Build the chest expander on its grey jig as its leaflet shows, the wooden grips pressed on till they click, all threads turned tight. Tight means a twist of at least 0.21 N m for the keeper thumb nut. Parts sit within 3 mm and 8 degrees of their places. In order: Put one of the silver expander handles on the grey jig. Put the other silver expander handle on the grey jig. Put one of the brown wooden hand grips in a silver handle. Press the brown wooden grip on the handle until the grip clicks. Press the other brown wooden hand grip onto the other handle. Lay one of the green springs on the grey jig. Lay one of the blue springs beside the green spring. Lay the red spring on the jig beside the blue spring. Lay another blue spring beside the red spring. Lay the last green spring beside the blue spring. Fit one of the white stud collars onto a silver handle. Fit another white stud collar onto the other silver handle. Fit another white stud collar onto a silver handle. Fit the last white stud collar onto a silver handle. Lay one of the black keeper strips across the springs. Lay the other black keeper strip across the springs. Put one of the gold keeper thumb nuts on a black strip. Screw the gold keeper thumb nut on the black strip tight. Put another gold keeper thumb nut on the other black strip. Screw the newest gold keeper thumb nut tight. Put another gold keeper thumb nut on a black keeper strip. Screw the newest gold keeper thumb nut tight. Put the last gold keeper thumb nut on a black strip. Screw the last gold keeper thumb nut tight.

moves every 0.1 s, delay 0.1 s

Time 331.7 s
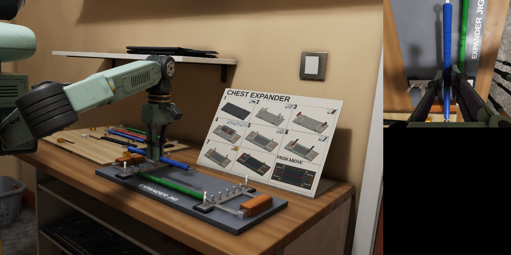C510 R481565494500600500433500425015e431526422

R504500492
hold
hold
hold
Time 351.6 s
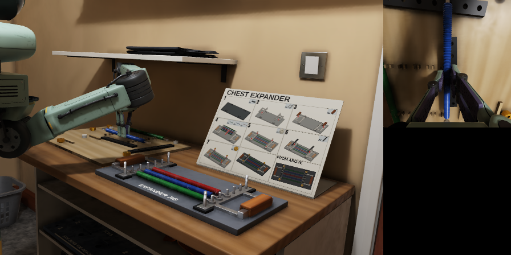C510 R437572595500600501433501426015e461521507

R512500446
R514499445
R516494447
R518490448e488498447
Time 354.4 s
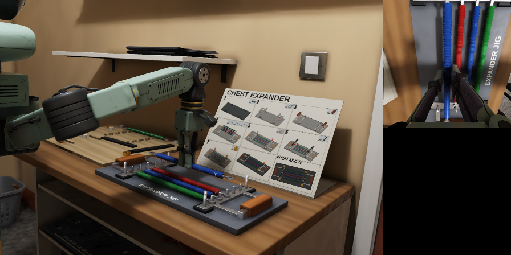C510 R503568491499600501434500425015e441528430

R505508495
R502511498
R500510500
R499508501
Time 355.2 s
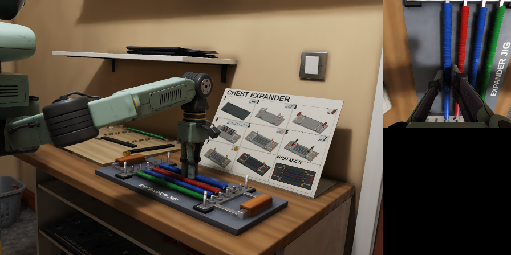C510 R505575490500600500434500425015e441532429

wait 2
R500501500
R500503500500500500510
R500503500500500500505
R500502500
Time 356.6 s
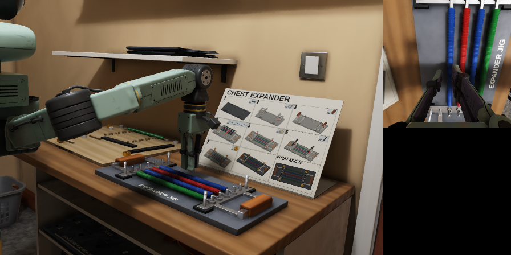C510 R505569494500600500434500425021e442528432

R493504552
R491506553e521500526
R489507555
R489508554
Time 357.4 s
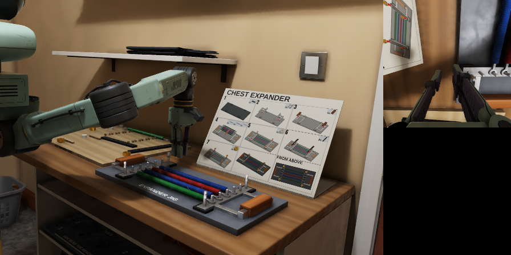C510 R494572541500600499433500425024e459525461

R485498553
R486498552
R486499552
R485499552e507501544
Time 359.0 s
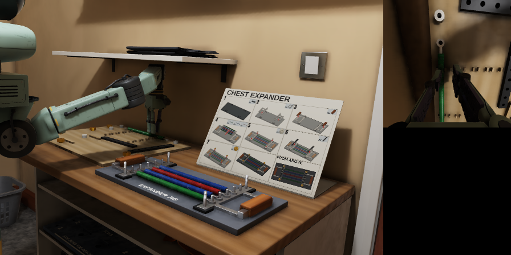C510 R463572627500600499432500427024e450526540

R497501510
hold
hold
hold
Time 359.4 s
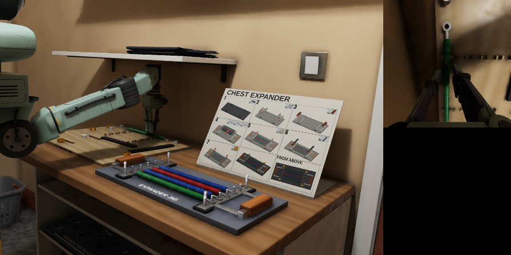C510 R461572633500600500432500427024e446527545

hold
hold
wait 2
R492503509
R484507518500499501500
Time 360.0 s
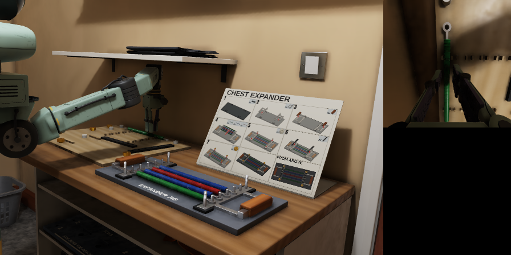C510 R461572633500600500432501427024e446527545

R479511521
R480512520
R488509512
R496505504
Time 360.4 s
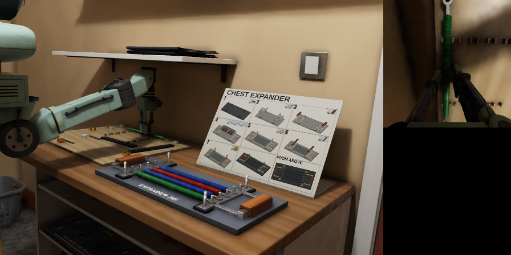C510 R453576641500600500432500427024e440530552

R500502500
R500501500500500500500
hold
R500500500500500500483
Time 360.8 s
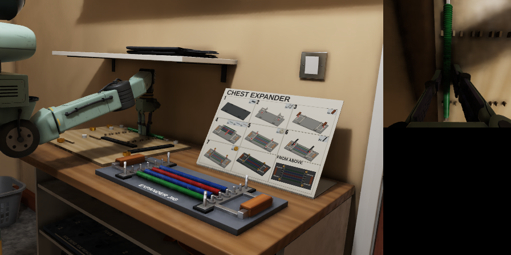C510 R452578642500600500432500427024e440530553

hold
hold
hold
hold
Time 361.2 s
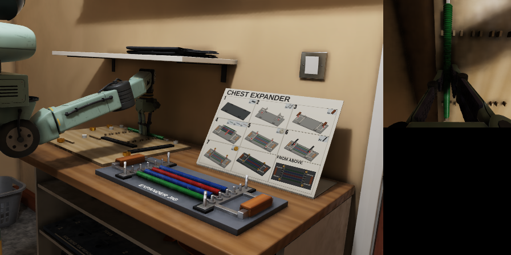C510 R452578642500600500432500427016e440530553

hold
R500496500
R500490500
R498485495
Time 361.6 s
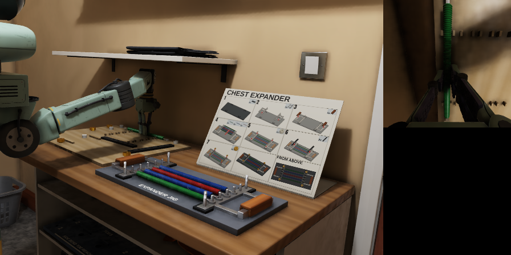C510 R452578642500600500432500427016e440530553

R494486487
R490489474
R486493461
R484496452
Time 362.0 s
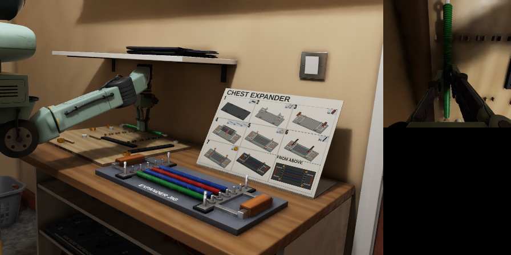C510 R450572636500600500432500427016e444526547

R484500447e526492449
R486501447e521495450
R488503445e517494449
R491503446499499501500e513495450
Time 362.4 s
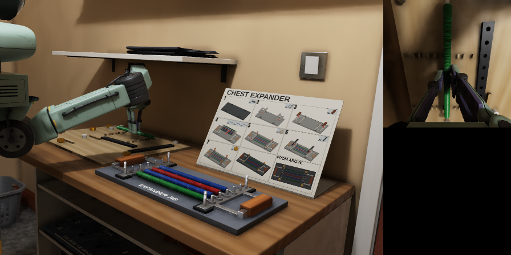C510 R444572614501600501432501427016e456521524

R494502446e510497450
R498502444e508499448
R500501444
R502499445
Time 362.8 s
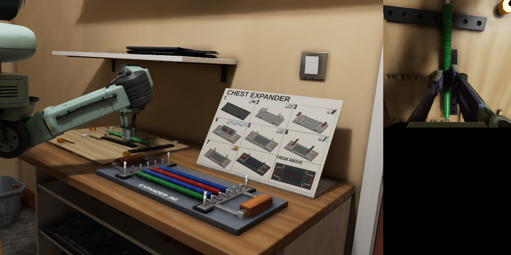C510 R442573590500600501433501426016e462520501

R506497445
R509493446
R512488446
R515486448e488507450
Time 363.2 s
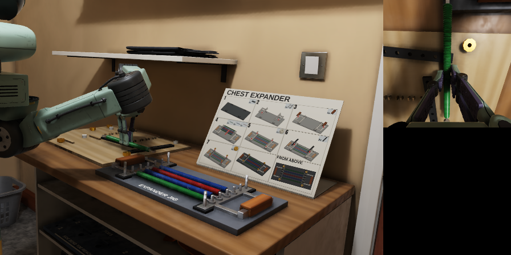C510 R445572566500600501433501426016e462520477

R519485448e486510452
R523486448499499500500
R525489451
R528493453
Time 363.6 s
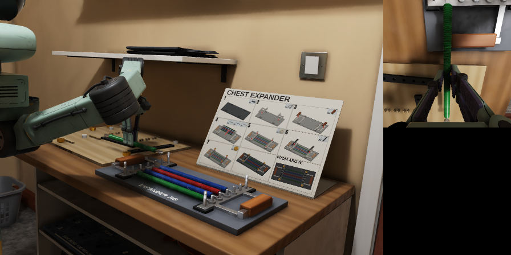C510 R454566544500600501433501426016e456523455

R533495454e479505465
R536497458e478498471
R538498460e483501478
R540500463e489504485
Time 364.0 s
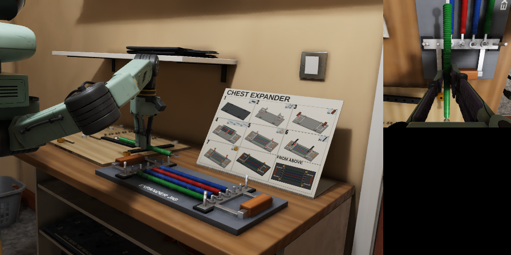C510 R468564525500600500433500425016e448526439

R543501466e489496490
R544501471e493493496
R544501476e501498502
R536502483
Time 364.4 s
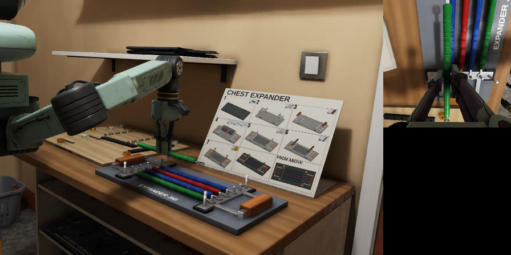C510 R487564511499600500433500425016e444525434

R524502489
R512501495
hold
R501499501500499500500
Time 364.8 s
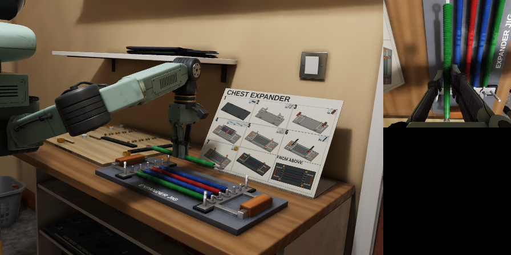C510 R498565506500600500433500425016e445526436

R500499501
hold
R506501494
R516504485
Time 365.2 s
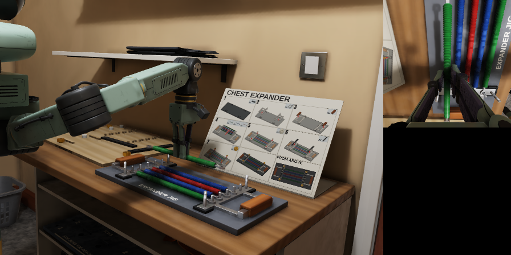C510 R498565506500600500434500425016e446526436

R522506480
R521506480
R515506485
R511506489
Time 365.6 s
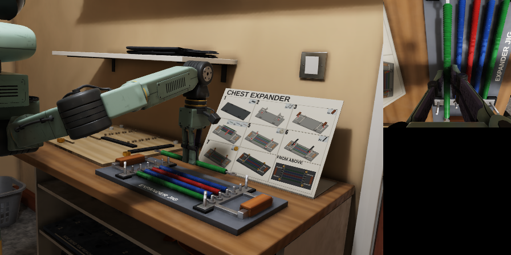C510 R506567499499600500434500425016e446528435

R507507493
R503509497500499500500
R500510500
R500509500
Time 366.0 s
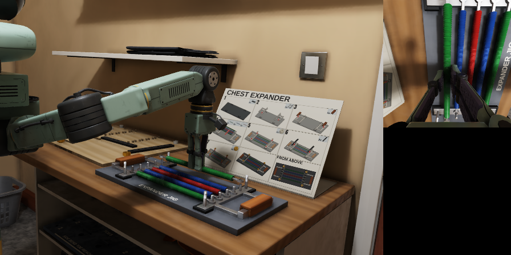C510 R510571495500600500435500424016e446530435

R500510500
R500513500
R500514500
R500513500
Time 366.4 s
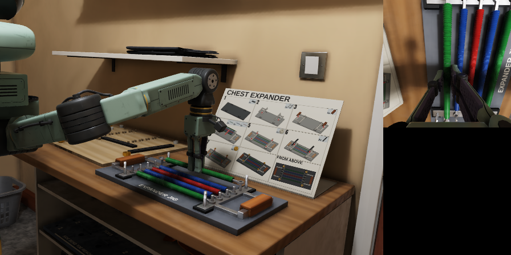C510 R510572495500600500435500424016e446532434

hold
hold
R500499501
R500489501
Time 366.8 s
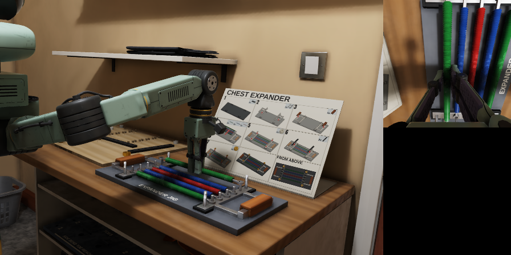C510 R510573495500600500435500424015e446532434

R500479501
R499476500
R500485500
R500495500
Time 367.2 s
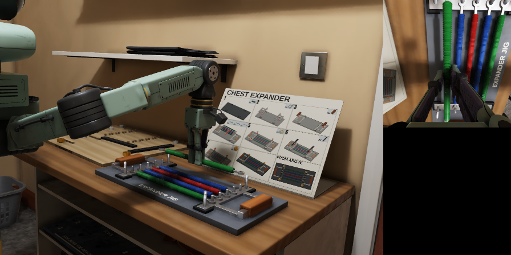C510 R510565496500600500435500424015e446528436

R500499500
hold
R500500500
R501505499500501500500
R501510498
R501513498500501499500
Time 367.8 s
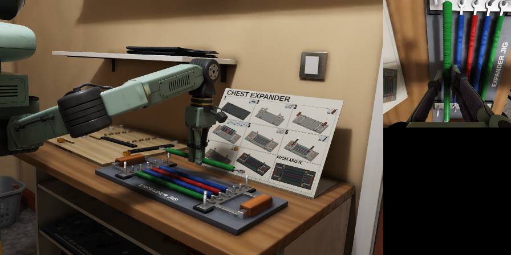C510 R510566496500600500434500425015e446528436

R500513499
R500511500
R500509500
R501506503
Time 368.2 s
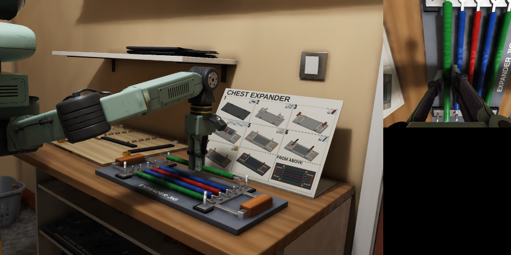C510 R510571495500600500434500425015e446530434

R500504504
R498502500
R497501495
R500501497
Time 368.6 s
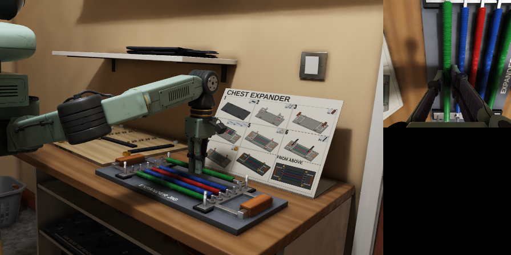C510 R510573496501600500434500425015e446531434

R504501501
R502501499
R498501496
R498505497
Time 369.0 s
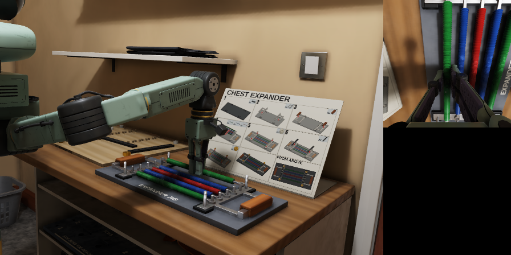C510 R510574495500600500434500425015e446531434

R500509500
R500507501
R500502501
hold
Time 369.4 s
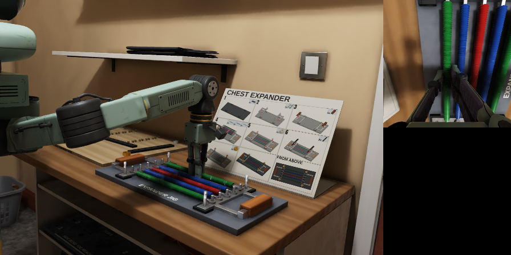C510 R510577495500600500434500425015e446533433

hold
R500501500
R500503500500500500510
R500503500500500500505
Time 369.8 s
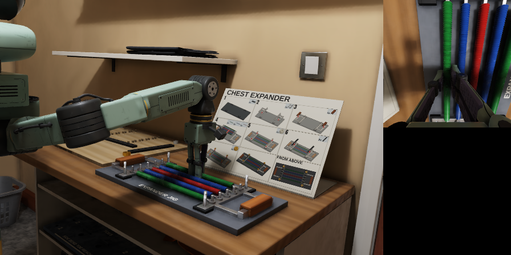C510 R510577495500600500434500425015e446533433

R500502500
hold
R500498500
R500490500e501498502
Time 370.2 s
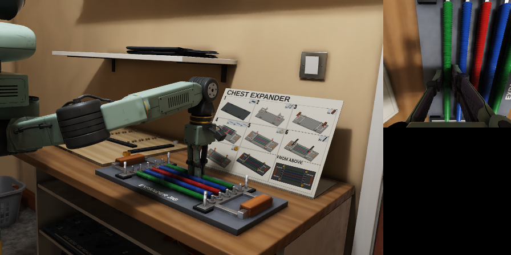C510 R510578495500600500434500425020e446533433

R500482501e502495504
R499480508
R497483517500500500512
R495490532
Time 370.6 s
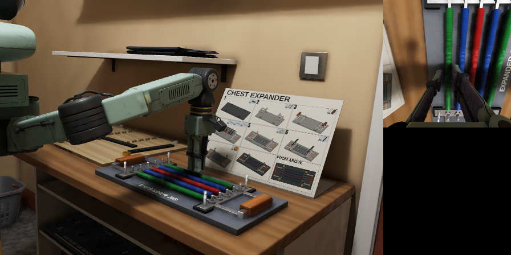C510 R509570499500600500434500425022e447530436

R493497545
R492502552
R492505553
R492507554
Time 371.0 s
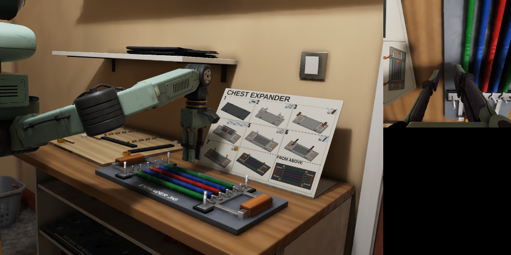C510 R506569517500600500434500425032e452528444

R492508553
R492507554
R492507555
R492505555
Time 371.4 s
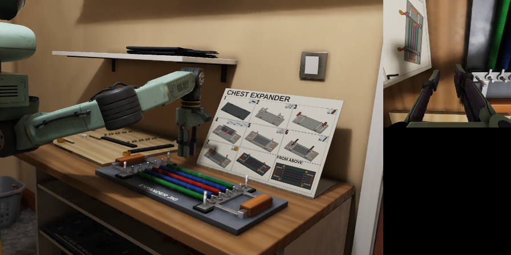C510 R501573540500600500434500425032e460527459

R492504554500499500500
R492503554
R492502554
R491501555e507504548
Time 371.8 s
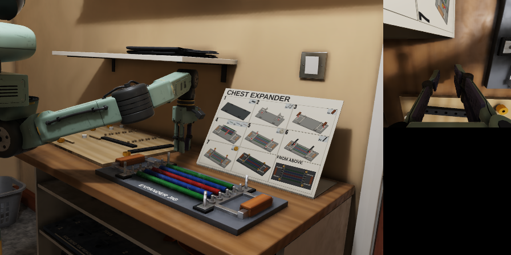C510 R497574564500600499434499425032e465527478

R491500555
R492500553
R492498553
R492496552
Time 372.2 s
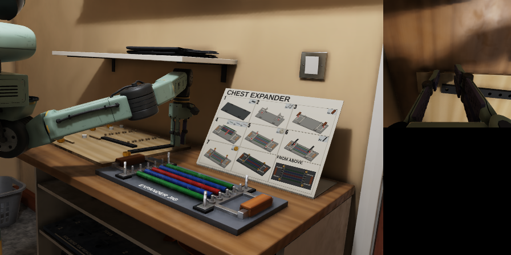C510 R492574588500600499434499425032e465528500

R493495549
R495495537
R497496524
R499498510
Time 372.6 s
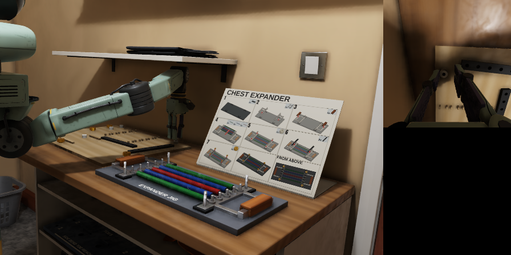C510 R489572606500600499434499425032e460528521

hold
hold
R500507500
R500513501501499500500
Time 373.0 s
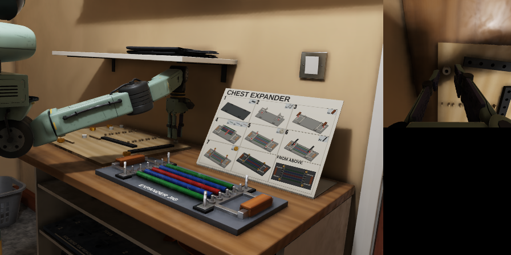C510 R488572607500600500434500425032e459528524

R501514501
R500510500
hold
hold
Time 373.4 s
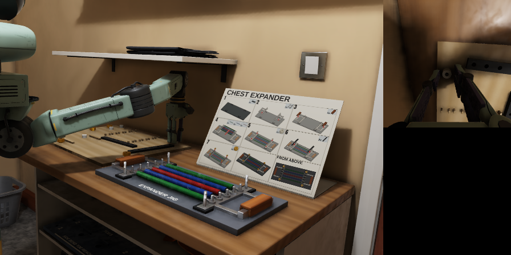C510 R488578608500600500435500424032e460531523

hold
R501500500500500500477
hold
hold
hold
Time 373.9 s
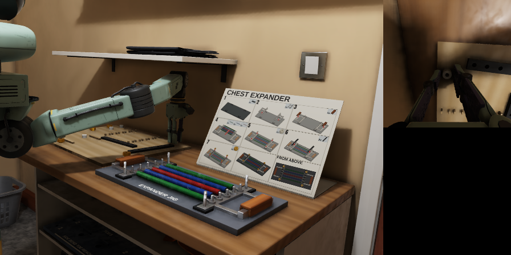C510 R488578608500600500435500424026e460531523

hold
hold
hold
hold
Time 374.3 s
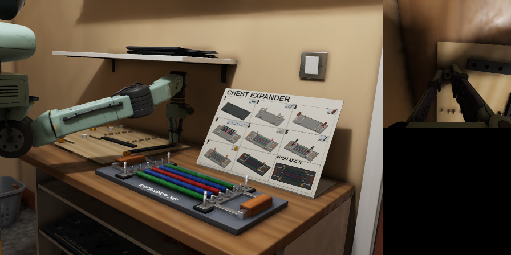C510 R488578608500600500435500424018e460531523

R499497496500499500500
R499491491500495500500
R500486480500491500500
R500487467500487500500
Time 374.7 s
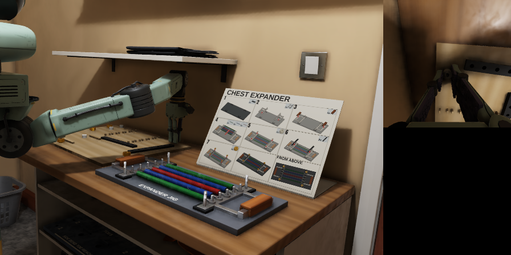C510 R488576606500600500437501422018e461530521

R502490456500484501500
R504494449499483501500
R507498446499483501500
R509500445499484501500
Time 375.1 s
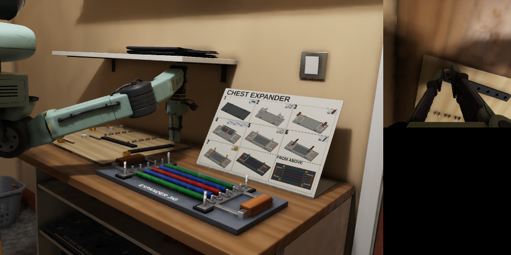C510 R490572589501600501456501410018e465527503

R512501445500484501500
R514501446500483500500
R515501448499484500500
R517501448499484501500e495509463
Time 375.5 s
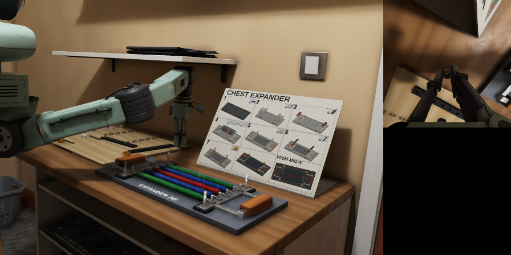C510 R496572565500600501480501402018e465528481

R519501449500484501500
R520500447499483500500
R520498449499484500500e488497470
R521497450500484500500e486492472
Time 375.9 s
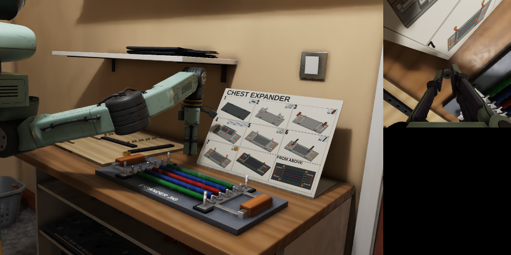C510 R505572543500600501504501400018e463532465

R522495450500484500500e487494475
R522494450499484499500
R522493451499483500500
R523492451500483500500
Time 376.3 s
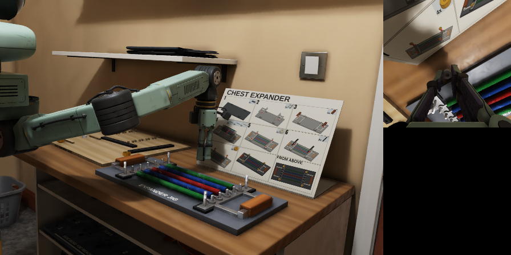C510 R515570521500600500528500404018e458530454

R524492450500484500500
R524492451499484499500
R524491451499483499500
R525491451499483500500
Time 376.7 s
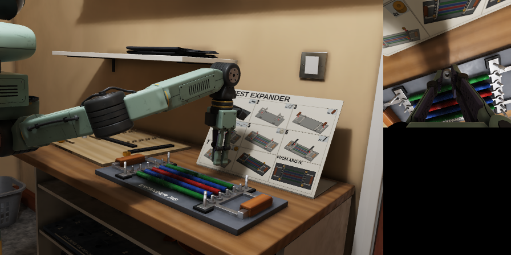C510 R526566500499600501551501414018e456530449

R523492455499484500500
R518493465500484499500
R513493475500487499500
R508494486499492499500
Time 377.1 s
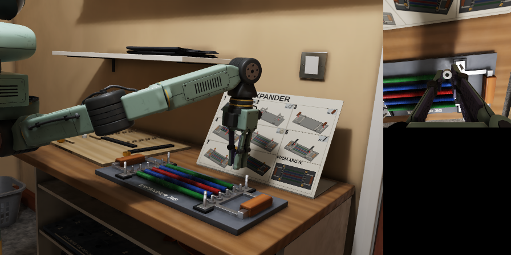C510 R536563481499600501570501429018e456529450

R504497494499496500500
R501499498499498500500
hold
hold
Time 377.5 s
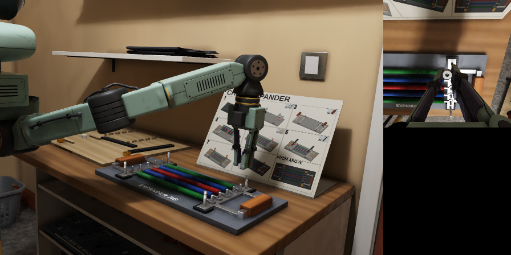C510 R539561477500600500576500435018e457528452

hold
R506502499
R511505497501500500500
R510507497
